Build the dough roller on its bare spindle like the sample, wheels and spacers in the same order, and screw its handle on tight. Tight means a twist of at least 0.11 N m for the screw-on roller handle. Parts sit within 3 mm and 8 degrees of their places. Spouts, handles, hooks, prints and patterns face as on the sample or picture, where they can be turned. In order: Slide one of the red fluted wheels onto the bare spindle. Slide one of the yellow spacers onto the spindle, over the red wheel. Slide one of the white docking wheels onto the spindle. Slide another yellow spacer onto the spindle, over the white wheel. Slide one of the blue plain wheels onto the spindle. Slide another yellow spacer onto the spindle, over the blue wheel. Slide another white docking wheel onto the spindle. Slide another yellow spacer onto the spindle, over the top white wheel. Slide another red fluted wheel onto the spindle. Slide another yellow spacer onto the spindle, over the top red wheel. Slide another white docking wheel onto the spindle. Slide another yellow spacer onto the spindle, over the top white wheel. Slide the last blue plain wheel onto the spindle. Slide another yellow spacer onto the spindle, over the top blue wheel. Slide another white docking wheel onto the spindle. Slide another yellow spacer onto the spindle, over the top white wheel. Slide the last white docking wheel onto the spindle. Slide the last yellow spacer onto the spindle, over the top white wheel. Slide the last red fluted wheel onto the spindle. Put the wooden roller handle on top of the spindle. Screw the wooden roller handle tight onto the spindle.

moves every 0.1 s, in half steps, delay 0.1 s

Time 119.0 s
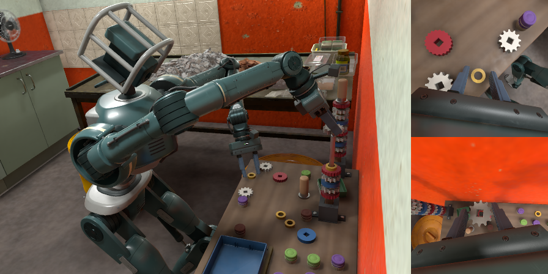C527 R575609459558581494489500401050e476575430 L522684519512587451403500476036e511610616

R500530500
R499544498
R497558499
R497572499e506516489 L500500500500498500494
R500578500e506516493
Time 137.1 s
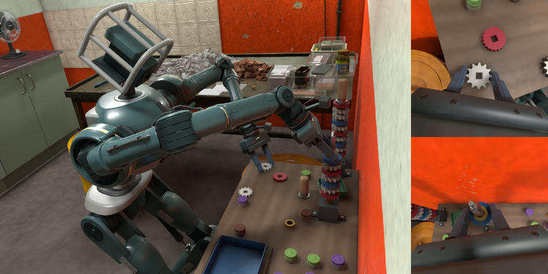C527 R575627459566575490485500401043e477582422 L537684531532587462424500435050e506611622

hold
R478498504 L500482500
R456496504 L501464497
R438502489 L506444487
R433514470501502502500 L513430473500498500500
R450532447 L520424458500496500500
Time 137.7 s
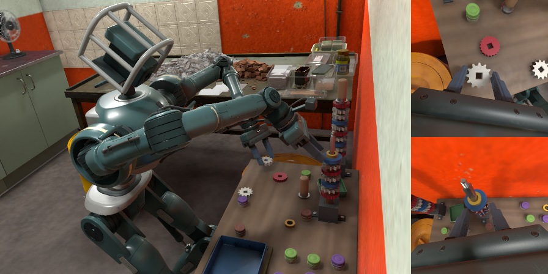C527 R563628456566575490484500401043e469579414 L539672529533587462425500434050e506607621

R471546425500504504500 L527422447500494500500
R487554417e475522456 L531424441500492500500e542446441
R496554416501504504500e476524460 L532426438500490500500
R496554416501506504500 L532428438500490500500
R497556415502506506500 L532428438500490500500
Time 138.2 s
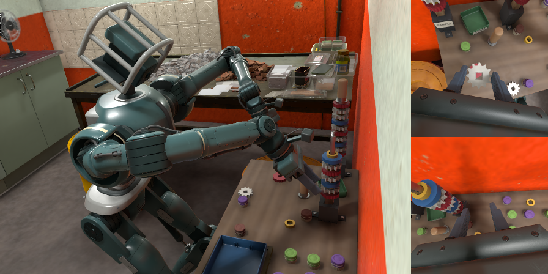C527 R559642434563577487480500402043e462586401 L547652512535587465430500428050e517594605

R497554415500504504500 L532428438500490500500
R497554415500504504500 L532426438499490498500
R497554415501506504500 L532428438499490498500
R497554415501506504500e484526480 L534428438500490500500
R497552415501504504500 L532428438500490500500
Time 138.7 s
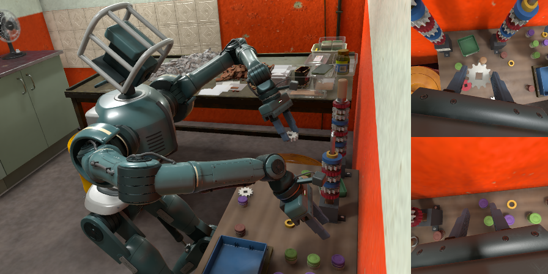C527 R558657411559580485476500403043e457595394 L557632495539587469438500422050e522583586

R499552419501504502500 L532428438499490498500e501462429
R497554424501504502500 L534430438499490498500e497464424
R496550435 L535432435500492500500
R499542453 L537442430500492500500
R501534474500502500500 L541454422500492500500
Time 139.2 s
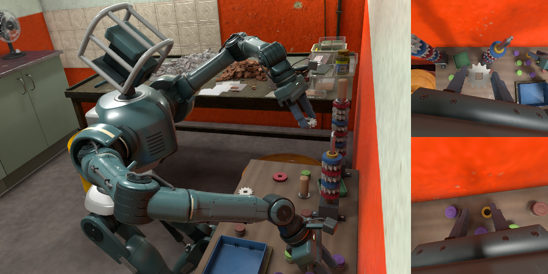C527 R558671392557581485474500404043e455604391 L566613477541587473445500417050e522575563

R501520491 L541470422497494499500
R499506498 L540486427497494499500
L534496444
L524502461
L514502480
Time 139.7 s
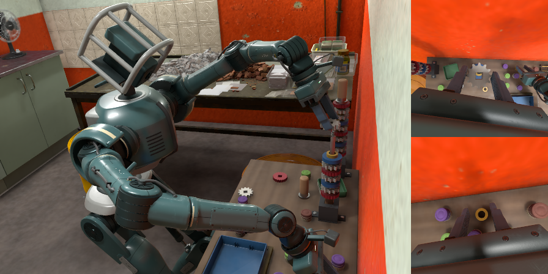C527 R558674390557581484473500404043e456605391 L575609460542587474448500414050e520577540

hold
hold
hold
hold
R498524501 L497504499
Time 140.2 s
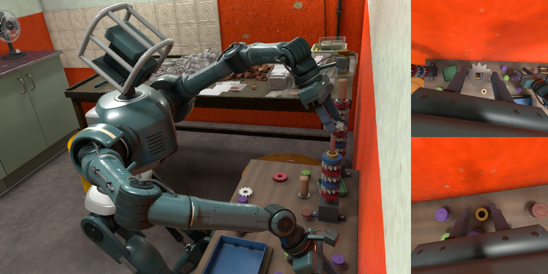C527 R558674390557581484473500404043e456605391 L576609459543587474448500414050e519578539

R498544501 L497510497
R498538501 L499518496
R500520500500500500482 L500522500
L498524501
R500502500 L500528500
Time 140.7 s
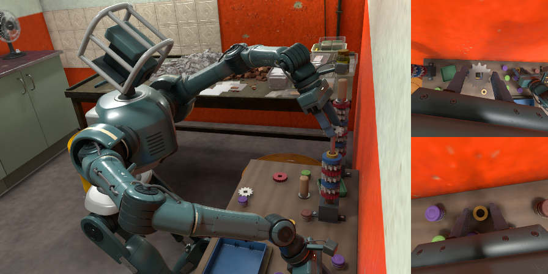C527 R558681391557581484473500404032e457609391 L575614459543587474448500414050e521579540

L500542500
L500554500
L500552500
R499500498500500500494 L500542500
L500528500
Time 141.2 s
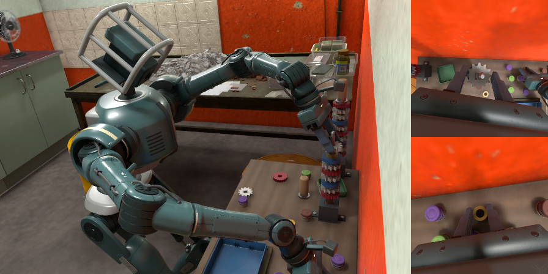C527 R558681391557581484473500404029e457609391 L575627459543587474448500414050e523584542

R500500500 L500516500500500500514
hold
hold
hold
hold
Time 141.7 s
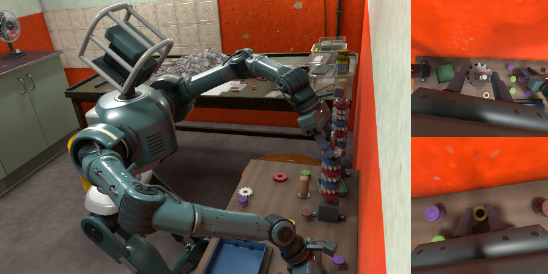C527 R557681391557581484473500404029e457609391 L575628459543586474448500414051e524584543

hold
hold
hold
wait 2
R500484500 L481496512
R501464502 L461494526
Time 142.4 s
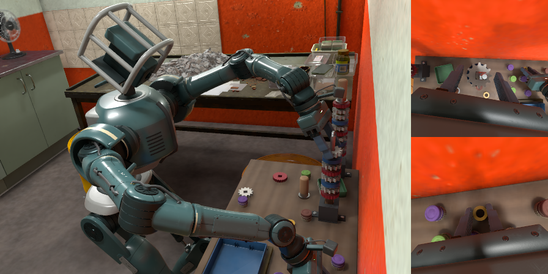C527 R558680391557581484473500404029e456608391 L574628459543587474448500414064e524584544

R503440514e496466501 L440500540
R507426529 L427514545
R511420545 L422532547500508500500e499482565
R514420554 L424548546499518498500
R517420560499498503500 L427560545499524496500
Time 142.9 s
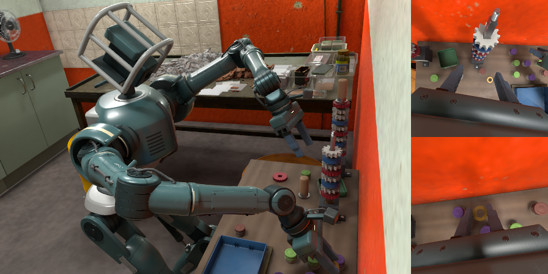C527 R560660400557581484473500404029e457598393 L554634471542586471443500418064e524579562

R518422564 L430568542496530495500
R518424564500494500500 L431568539496534495500
R518424564500492500500 L430568542497534497500
R518422564500490500500e516462530 L430568542497532497500e502530555
R519422566500488500500 L432570541497530497500e502534549
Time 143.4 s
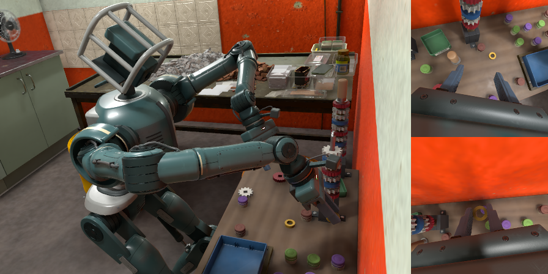C527 R564639418557581487479500402029e462588400 L535653483535583456421500439064e526586579

R516422564500488500500 L431568539497526497500e504538544
R519422566502486499500 L431570539497520499500e506546532
R519422566501486497500 L437568537e509548518
R519422566499488498500 L448564533498502501500e508548505
R518428568500488500500 L466552522
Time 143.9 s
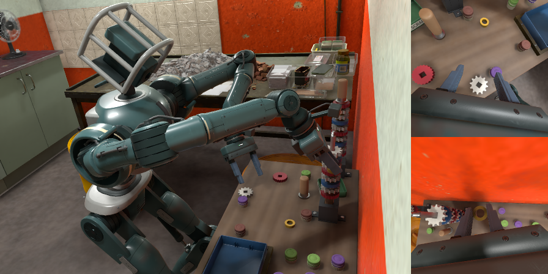C527 R569615438558581495492500400029e467580410 L516672494529581449413500451064e528599586

R520434574500490500500 L479540512
R521452578500492500500 L491522505
R521468578499492498500
R517486562
R512496543 L502500499
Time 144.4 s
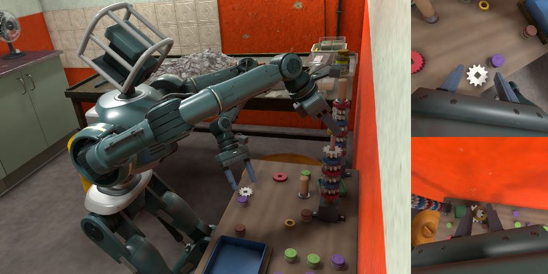C527 R574606456559581499499500400029e475576425 L514676495529581449413500451064e529604586

R506502521
hold
hold
hold
R501504502 L499522498
R502510506 L500542496
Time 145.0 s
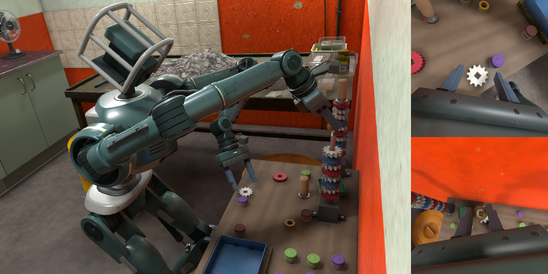C527 R575606459559581499498500400029e476576427 L514677494529581448413500451064e529605585

R501520504 L501538497
R501528502 L500520500500500500482
R499532498 L500508500
R500538500501500502500
R500546500
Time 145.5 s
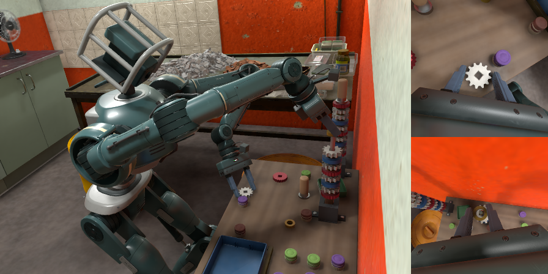C527 R575613459559581499498500400029e476579425 L514684494529581449413500451051e530610584

R500552500
R499540498 L500500500500500500494
R500522500500500500513
hold
hold
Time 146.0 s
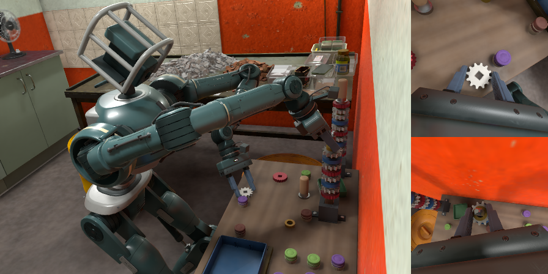C527 R575622459559581499498500400033e477582423 L514684494529581449413500451051e530610584

hold
hold
hold
R477498500
R451498500
R430510497
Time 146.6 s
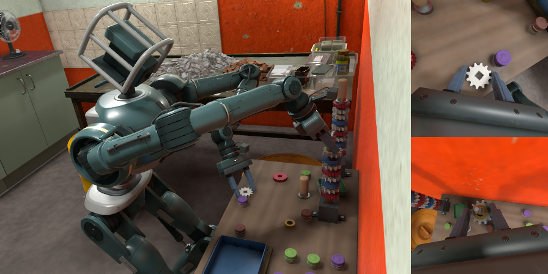C527 R572622460559581499499500400042e474580420 L514684494529581449413500451051e530610584

R423534495501498502500e455484451
R433564492501496502500
R447588490501496502500
R462600489501494502500
R468602489500494500500
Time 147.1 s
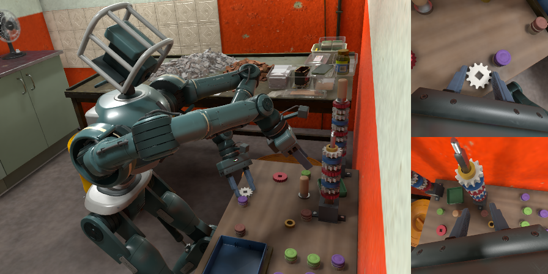C527 R555637458559581501501500400042e466582408 L514684494529581449413500451051e530610584

R470604488500494500500e498536477
R470604490500494500500e501538480 Le500492496
R473596491501494502500e504542483
R477586492e506542487
R484568493500498500500e505536492
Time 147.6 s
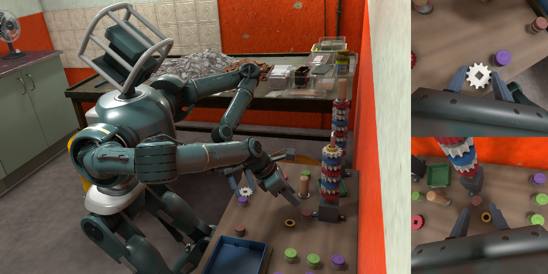C527 R547665454558581504507500400042e466593402 L514684494529581449413500451051e530609584

R490550497
R496524500
hold
hold
L500482500
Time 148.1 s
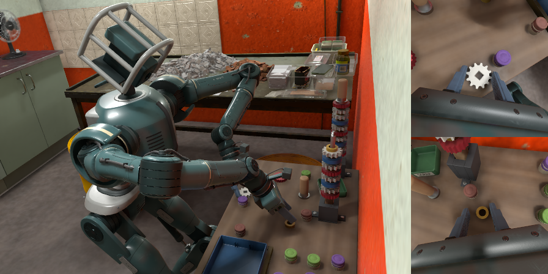C527 R545674454559581505507500400042e467597402 L514684494529581449413500451051e530609584

L502462499
L512440493500502500500
L525426486502504499500e487434511
L537418479502506499500e482426505
L545416472500510500500e479432508
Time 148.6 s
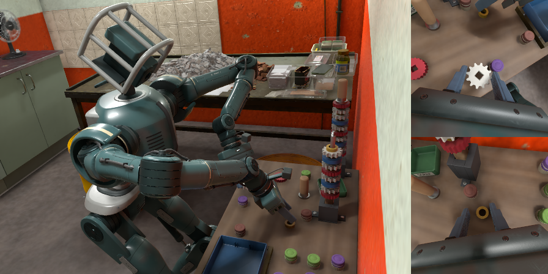C527 R546674454558581504507500400042e467597402 L518669492528581449412500453051e527595586

L552416467500512500500e481442505
L554418467500512500500e483454500
L552416467500512500500
L552418467500512500500
L554420467500514500500
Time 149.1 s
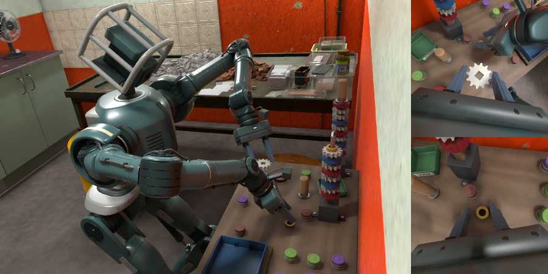C527 R545674454558581504507500400042e467597402 L533646483522581446407500463051e523584586

L554418467500514500500
L552418469500514500500
L554420467500514500500
L555420466500514500500
L557422465499512498500
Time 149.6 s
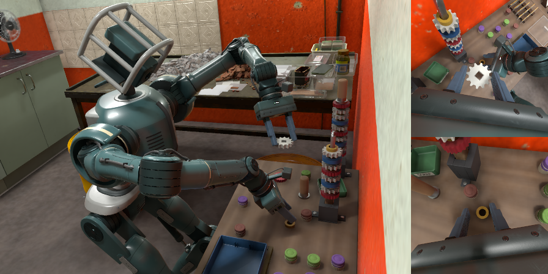C527 R546674454558581504507500400042e467597402 L548624474514581443403500475051e524582577

L566430460499510498500
L572444458500510500500
L575464456498508501500
L575480456497506499500
L562494466
